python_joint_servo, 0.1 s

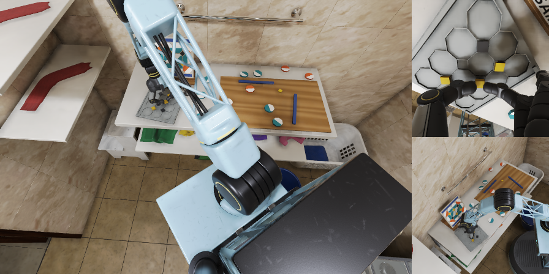R joints -9 46 -12 104 9 39 84, 680 -18 32, -13 -5 -99, -3 -100 5, 12, tips 0 -20 158, 30 118 163, 0 15 160, -30 117 163. Torso joints 540. Camera -5 168 853, 40 -26 -88, -55 -84 0
arm.servo_j([-0.150, 0.801, -0.207, 1.819, 0.160, 0.672, 1.469])
arm.gripper.move(0.012)
arm.move_thumb(0.000, -0.020, 0.158)
arm.move_index(0.030, 0.118, 0.163)
arm.move_middle(0.000, 0.015, 0.160)
arm.move_ring(-0.030, 0.117, 0.163)
torso.move(0.540)

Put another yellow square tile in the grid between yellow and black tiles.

arm.servo_j([-0.149, 0.807, -0.207, 1.815, 0.164, 0.671, 1.473])
arm.gripper.move(0.008)
arm.move_thumb(0.000, -0.018, 0.157)
arm.move_index(0.030, 0.118, 0.162)
arm.move_middle(0.000, 0.012, 0.158)
